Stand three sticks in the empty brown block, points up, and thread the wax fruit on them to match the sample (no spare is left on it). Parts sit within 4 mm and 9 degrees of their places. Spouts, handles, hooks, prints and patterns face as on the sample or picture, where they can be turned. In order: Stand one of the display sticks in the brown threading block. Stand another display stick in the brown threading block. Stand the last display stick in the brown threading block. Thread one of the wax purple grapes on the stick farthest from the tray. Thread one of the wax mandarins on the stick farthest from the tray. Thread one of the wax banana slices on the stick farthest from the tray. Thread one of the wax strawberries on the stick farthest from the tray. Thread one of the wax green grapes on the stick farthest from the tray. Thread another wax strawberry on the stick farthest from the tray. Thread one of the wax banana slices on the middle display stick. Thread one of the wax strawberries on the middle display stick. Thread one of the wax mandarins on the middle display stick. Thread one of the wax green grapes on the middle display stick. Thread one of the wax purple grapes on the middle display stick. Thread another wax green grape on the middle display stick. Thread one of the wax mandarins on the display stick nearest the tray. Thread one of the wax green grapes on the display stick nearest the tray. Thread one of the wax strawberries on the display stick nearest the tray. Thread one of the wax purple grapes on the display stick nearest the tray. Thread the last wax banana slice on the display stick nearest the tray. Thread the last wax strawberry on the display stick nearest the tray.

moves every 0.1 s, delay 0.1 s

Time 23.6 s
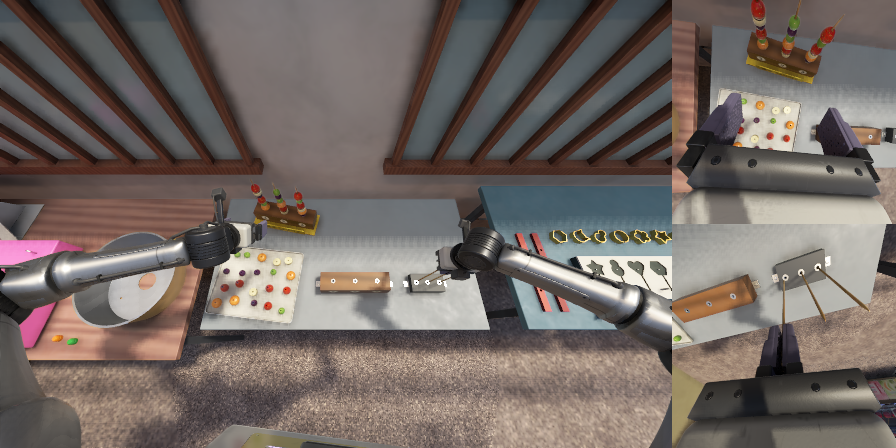C563 R581660298499600503600501493003e641587247 L439643320503578563600500494094e365587258 E506564

R453496502e478508532
R448501501499500500500e472511536
R448501501e469512535
R447502501
R447502501500500500500
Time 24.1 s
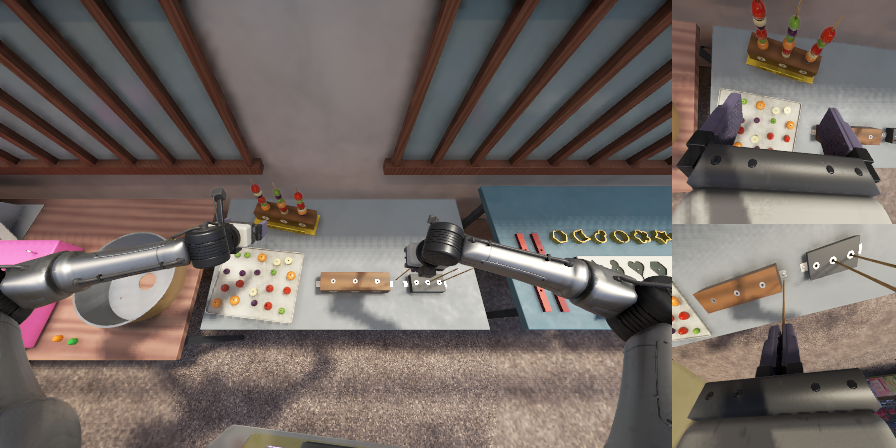C563 R557656297499600502600501493003e629591263 L439643320503578563600500495094e365587258 E506564

R448501501
R448500501499500500500
R448501502e456509528
R448501501
R448501501500500500500
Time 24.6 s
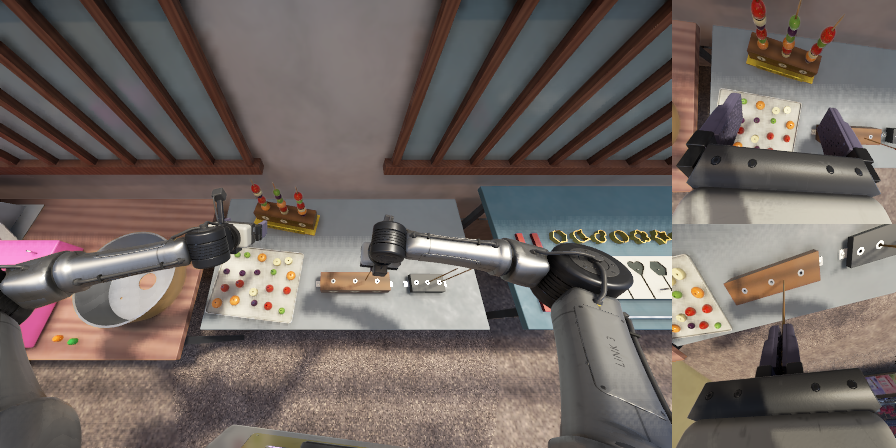C563 R528657297500600500600500493003e607598278 L439643320503578563600500495094e365587258 E506564

R450501501
R457500501
R467500501
R479502500
R488504500e488499504
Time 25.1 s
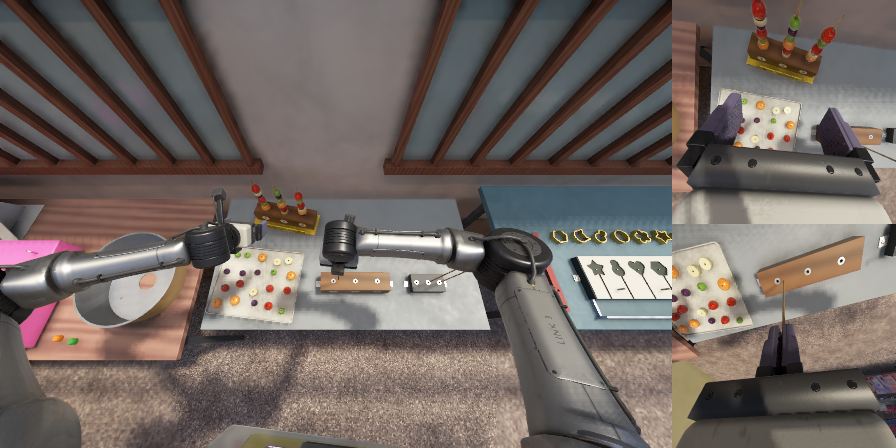C563 R504657297500600500600500493003e584603286 L439643320503578563600500495094e365587258 E506564

R495504500e495499502
R499502501
R501502500
hold
R500500500
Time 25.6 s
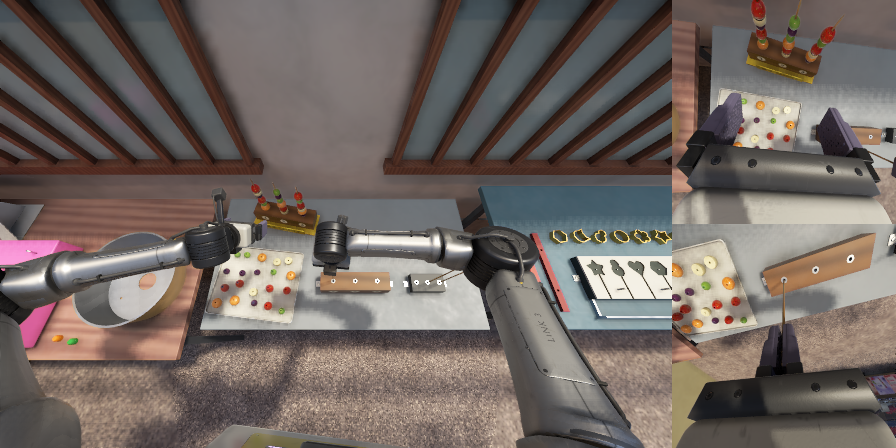C563 R500659297500600500600500493003e581603287 L439643320503578563600500494094e365587258 E506564

hold
R500501500
R501505499
R501510498
R500515499
R500519500
